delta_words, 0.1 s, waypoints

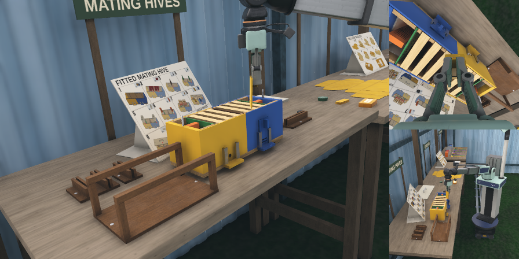R 161 167 919, 0 100 1, -8 1 -100, 7. Camera 408, -3 31 95, 100 10 0

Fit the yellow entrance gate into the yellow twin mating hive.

R left 30 near 50 cw 19 close 6
